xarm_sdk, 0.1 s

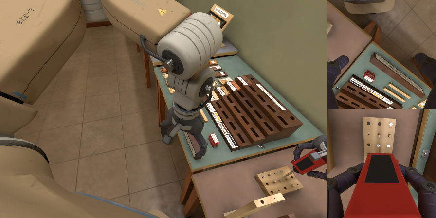R 518 -257 186, 2 4 -100, 70 71 4, 34, tips 0 -27 145, 0 24 146. L 316 117 297, 0 -1 -100, 2 100 -1, 101, tips 0 59 146, 0 -59 146. Base. Camera 86 40 715, 57 35 -74, 52 -86 0
right.set_servo_cartesian([517.9, -256.7, 185.5, 177.5, -0.5, 135.7])
right.set_gripper_position(232)
right.move_thumb(0.0, -27.1, 144.7)
right.move_index(0.0, 23.9, 145.7)
left.set_servo_cartesian([315.7, 117.0, 296.6, -179.5, 0.0, 178.7])
left.set_gripper_position(684)
left.move_thumb(0.0, 59.3, 145.8)
left.move_index(0.0, -58.8, 146.4)
base.move(0.0, 0.0, 0.0)

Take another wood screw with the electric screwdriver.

right.set_servo_cartesian([517.5, -256.2, 186.4, 177.5, -0.6, 135.7])
right.set_gripper_position(131)
right.move_thumb(0.0, 12.1, 125.6)
right.move_index(0.0, -28.0, 107.7)
left.set_servo_cartesian([315.7, 116.9, 296.6, -179.5, 0.0, 178.7])
left.set_gripper_position(685)
left.move_thumb(0.0, 59.1, 146.0)
left.move_index(0.0, -58.7, 147.0)
base.move(0.0, 0.2, 0.0)
